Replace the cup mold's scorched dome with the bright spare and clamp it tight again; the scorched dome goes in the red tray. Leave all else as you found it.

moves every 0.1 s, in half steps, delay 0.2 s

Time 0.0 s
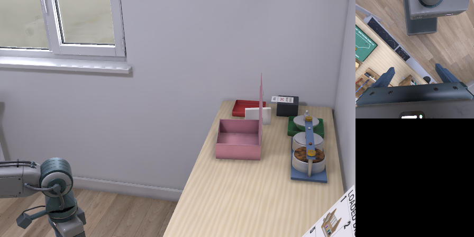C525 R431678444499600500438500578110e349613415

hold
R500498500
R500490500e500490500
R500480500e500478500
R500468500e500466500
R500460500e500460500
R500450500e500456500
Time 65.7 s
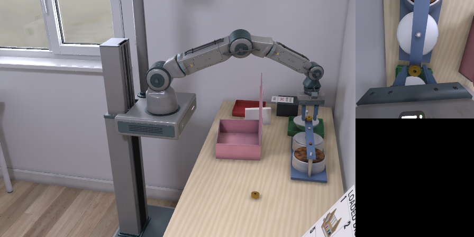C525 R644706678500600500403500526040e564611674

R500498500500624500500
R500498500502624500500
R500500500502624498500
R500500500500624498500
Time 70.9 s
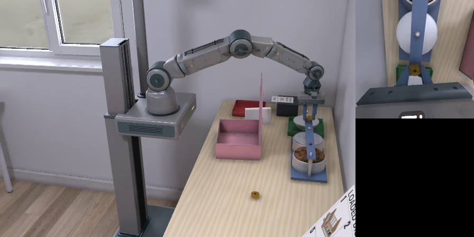C525 R644705678500600501400500497029e563612672

R500502498498376500500
R500502500498376500500
R500502500498376500500
R500502500498376500500
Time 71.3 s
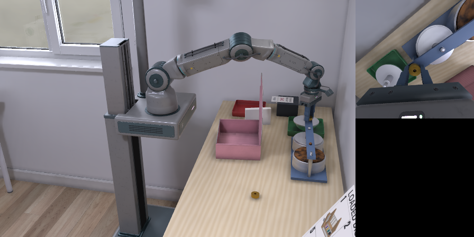C525 R644705678500600500446500416029e563614665

R500502498498402500500
R500502498498448500500
R500502498498484500500
hold
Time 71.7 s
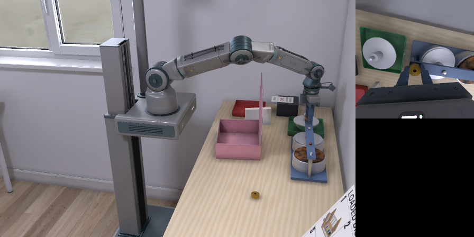C525 R644705678500600501509500400029e563616661

hold
R500502498498514500511
R500502498498532500500
R500502500500568500500
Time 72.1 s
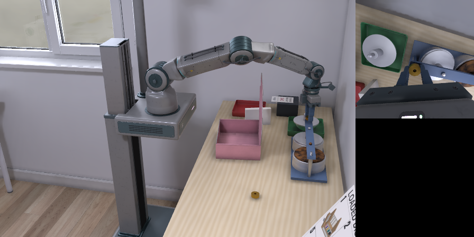C525 R644705678500600500507500400040e563616662

R500498502500602498500
R500498502500620498500
R500498502500624498500
R500500500500624500500
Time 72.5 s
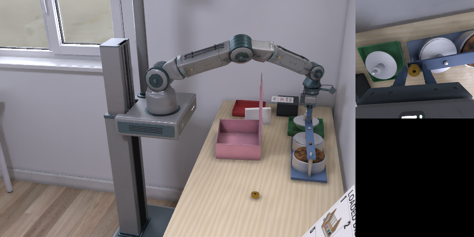C525 R644705678500600500449500414040e563614665

R500500500500624500500
R500498500500624500500
R500498500500624498500
R500498500500624498500
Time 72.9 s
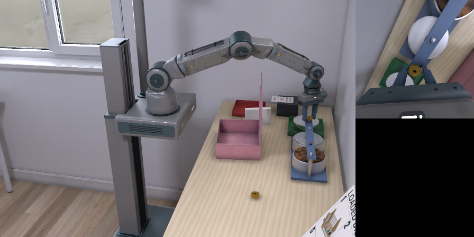C525 R644705678500600500401500483040e564612671

R500500500502624498500
R500500500502624498500
R500500500500624500500
R500500500500624500500e503500536
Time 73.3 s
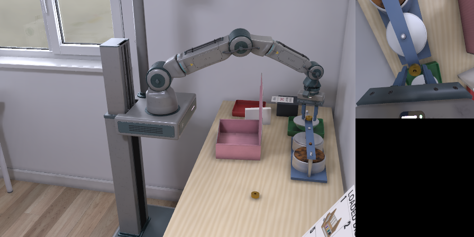C525 R644705678500600500416500555040e564611675

R500500500500624500500
R500498500502624498500
R498498500502624498500
R500500498500624498500
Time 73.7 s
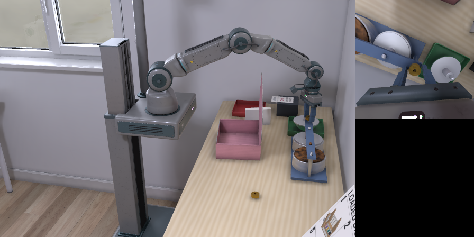C525 R644705678500600500497500600040e564611682

R500500500500624500500
R500500500500624500500
R500500500502624498500
R500500500502622498500
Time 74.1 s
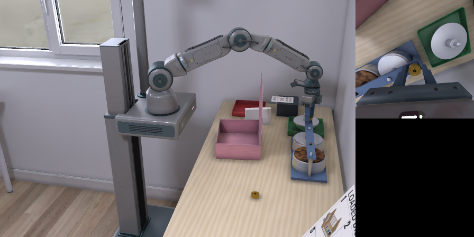C525 R644705678500600500574500567040e564611688

R500500500502624500500
R500500500500624500500
R498500500500624500500
R500500500500624498500
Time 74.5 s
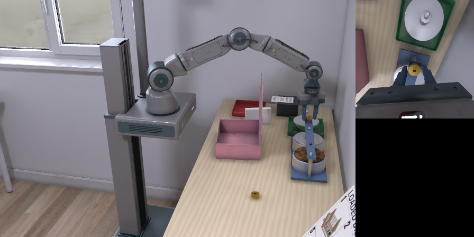C525 R644705678500600500600500499040e565612692

R500498500500624498500
R500500500500624498500
R498500500500624498500
R498500500502624498500
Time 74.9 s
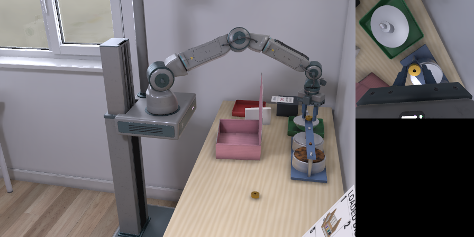C525 R644705678500600500556500417040e565615698

R500500500502616500500
R500500500500576500500
R500500500500532500500
hold
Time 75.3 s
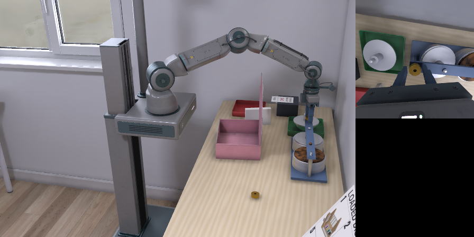C525 R644705678500600500485500401040e565617702

hold
hold
R500500498498486500478
R500500498498468500500
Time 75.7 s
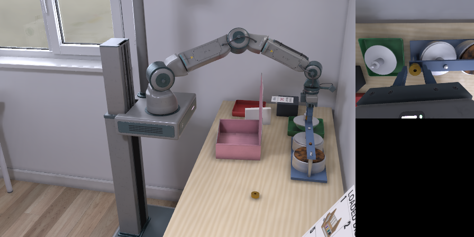C525 R644705678500600500482500402040e565617702

R502500498500432500500e500498492
R502500500500398502500
R502500500498380502500
R502500500498376502500
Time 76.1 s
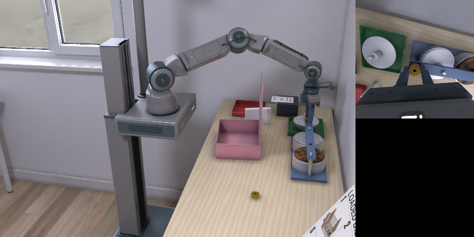C525 R644705678500600500514500401030e565616701

R500500500500376500500
R500502498500374500500
R500502498500374502500
R500502498498376502500
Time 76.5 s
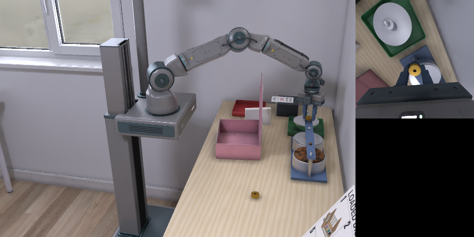C525 R644705678500600500589500455029e565613696

R502502498498376502500
R502502498500376502500
R502502498500376502500
R502502498498376502500
